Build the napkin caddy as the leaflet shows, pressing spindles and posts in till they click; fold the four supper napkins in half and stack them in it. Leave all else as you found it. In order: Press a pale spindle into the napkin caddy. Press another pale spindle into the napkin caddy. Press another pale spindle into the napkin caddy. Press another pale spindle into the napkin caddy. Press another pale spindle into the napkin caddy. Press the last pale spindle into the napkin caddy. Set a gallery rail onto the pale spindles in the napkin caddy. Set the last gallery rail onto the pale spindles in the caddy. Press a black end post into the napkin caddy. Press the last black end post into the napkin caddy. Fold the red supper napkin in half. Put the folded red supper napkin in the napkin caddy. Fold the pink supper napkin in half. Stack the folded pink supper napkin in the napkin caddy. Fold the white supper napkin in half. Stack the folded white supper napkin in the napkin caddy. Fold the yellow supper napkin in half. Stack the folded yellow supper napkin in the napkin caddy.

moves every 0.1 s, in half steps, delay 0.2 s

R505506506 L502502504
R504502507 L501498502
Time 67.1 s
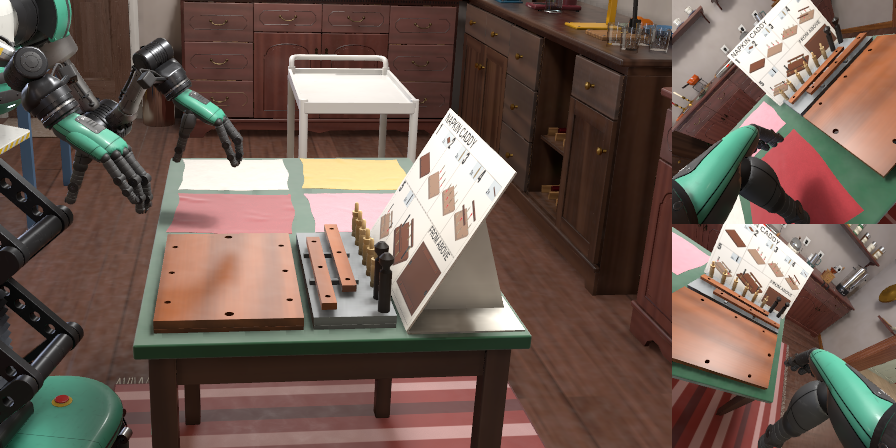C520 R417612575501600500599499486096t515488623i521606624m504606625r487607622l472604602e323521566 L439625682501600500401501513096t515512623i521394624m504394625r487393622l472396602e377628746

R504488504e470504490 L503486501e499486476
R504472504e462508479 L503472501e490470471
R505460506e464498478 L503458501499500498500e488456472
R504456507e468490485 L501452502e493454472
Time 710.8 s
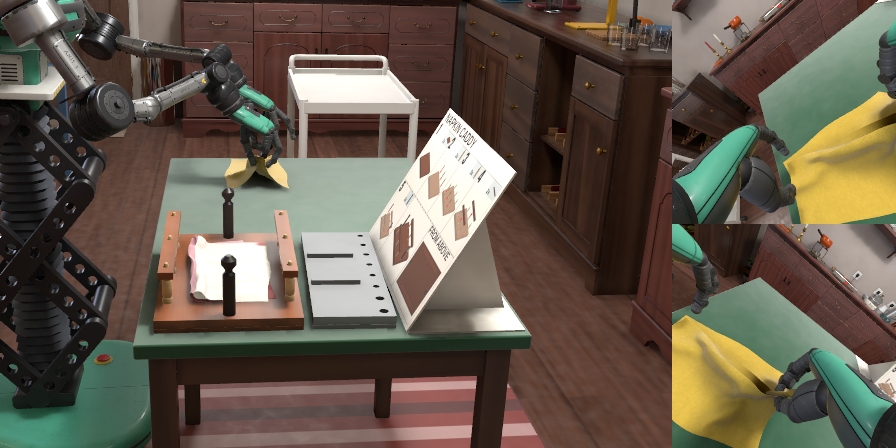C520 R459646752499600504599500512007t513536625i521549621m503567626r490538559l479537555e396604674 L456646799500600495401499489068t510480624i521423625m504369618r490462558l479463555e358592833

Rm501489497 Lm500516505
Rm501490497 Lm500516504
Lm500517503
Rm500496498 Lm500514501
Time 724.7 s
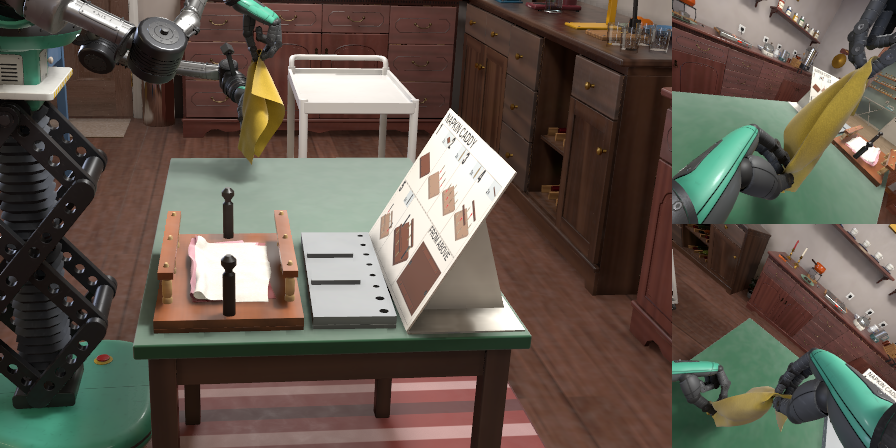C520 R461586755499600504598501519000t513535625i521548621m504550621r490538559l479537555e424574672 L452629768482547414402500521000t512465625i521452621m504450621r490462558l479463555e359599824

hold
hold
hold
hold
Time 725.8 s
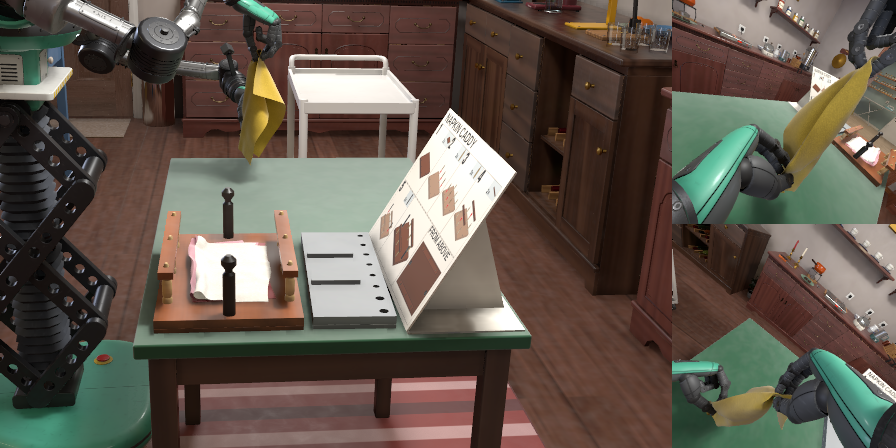C520 R461586755499600504598501519000t513535625i521548621m504550621r490538559l479537555e424574672 L452629768482547414402500520000t512465625i521452621m504450621r490462558l479463555e359599825

R504504496 L506498508508498498500
R505504493500500500500 L505496511512498496500
R507504492501500497500 L506494512513496495500
R507504492 L507492514514496497500
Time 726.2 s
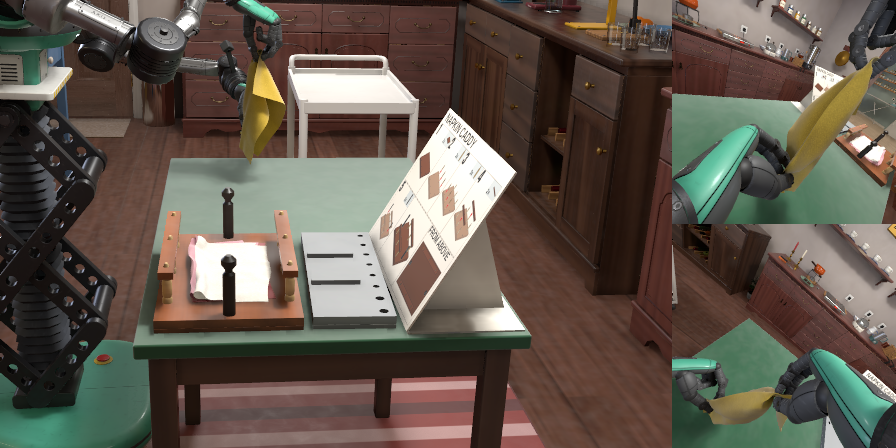C520 R461586753500600503598500520000t513535625i521548621m504550621r490538559l479537555e424574670 L452628769484552416402500519000t512465625i521452621m504450621r490462558l479463555e358597827

R506506490499500498500 L505492515514496497500e467470541
R506506490499498498500 L508492516516496496500
R506508490499498498500 L506492517516496496500
R507508492501500497500 L508492516515496495500
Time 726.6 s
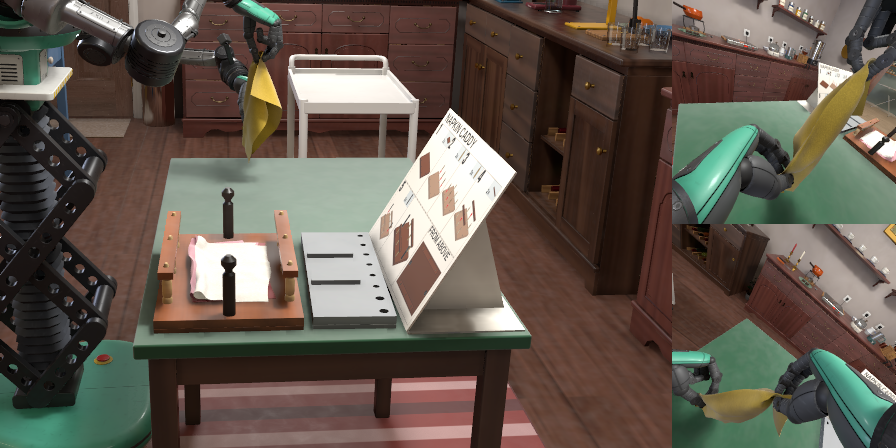C520 R462587751502600504598498520000t513535625i521548621m504550621r490538559l479537555e424575667 L453626772487561422401501516000t512465625i521452621m504450621r490462558l479463555e357593832

R505508493501500497500 L507492514515496495500
R505510493 L508492516516496496500
R505512493499500498500 L506492517516496496500
R505512493500500496500 L506492517516496496500
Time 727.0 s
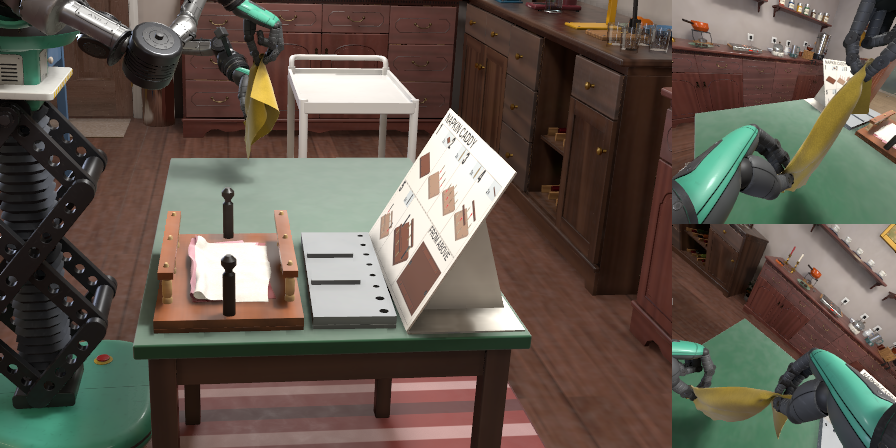C520 R462588748504600504598496521000t513535625i521548621m504550621r490538559l479537555e423575665 L454624776492570429401502514000t512465625i521452621m504450621r490462558l479463555e357590835

R506512495 L507492514516494496500
R504514496499498498500 L507492514516494496500
R504514496499498498500 L508492516516496496500
R505516497 L508492516516496496500
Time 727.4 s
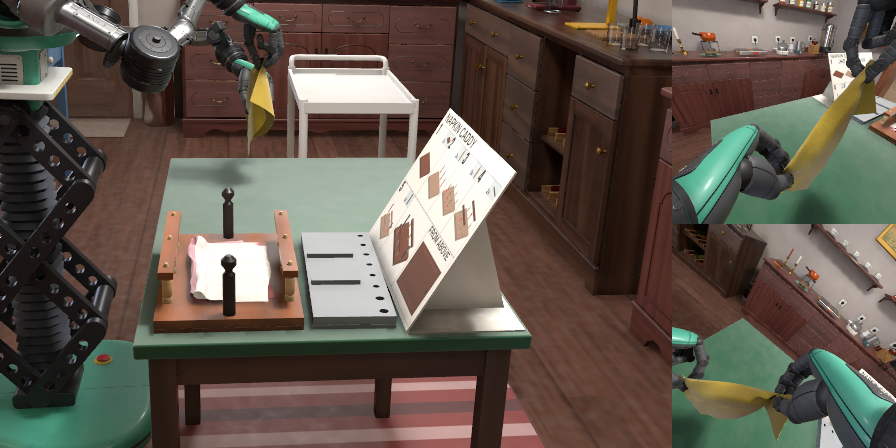C520 R463589747506600504598493521000t513535625i521548621m504550621r490538559l479537555e422576663 L454622778496578437401503511000t512465625i521452621m504450621r490462558l479463555e356587838

R504516498501500497500 L508492516515496495500
R504516498 L506492517515496495500
R504516498501500497500 L507492514516496496500
R504518500 L508492516516494496500
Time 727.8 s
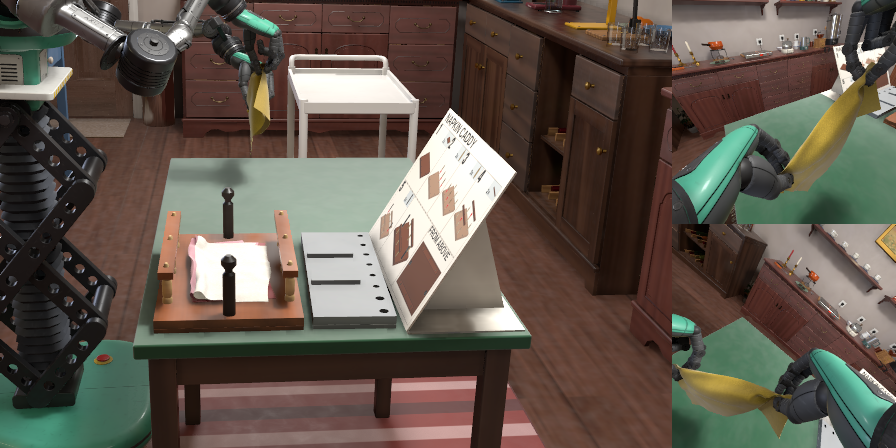C520 R463592746508600504597492521000t513535625i521548621m504550621r490538559l479537555e421578661 L455619782500585447401506508000t512465625i521452621m504450621r490462558l479463555e356585840

R503518501499498498500 L508492516516494496500
R504518503498498496500 L508492516514496497500
R504520503 L508492516514496497500
R503520505501500497500 L507492514516496496500
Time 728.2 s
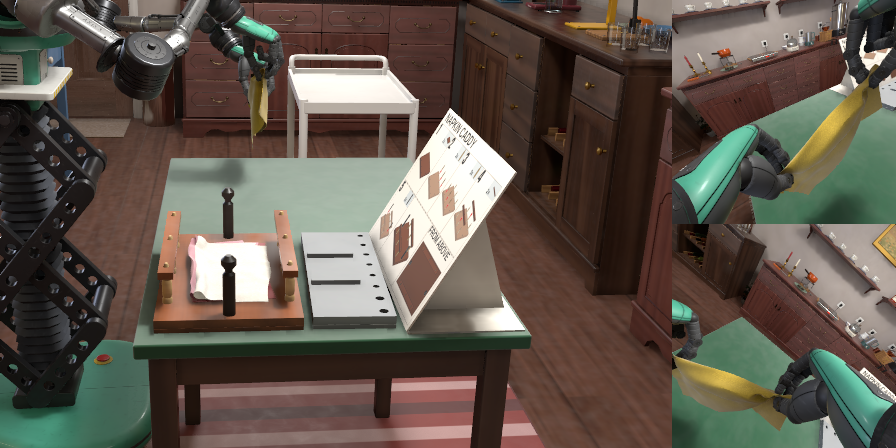C520 R463595745510599504597490522000t513535625i521548621m504550621r490538559l479537555e420579659 L455617785505591459400508506000t512465625i521452621m504450621r490462558l479463555e356583841

R503520505501500497500 L507492514516496496500
R503522505501498497500 L507492514516496496500
R503522505 L507492514516494496500
R502522508501500497500e496502493 L507494514516494496500
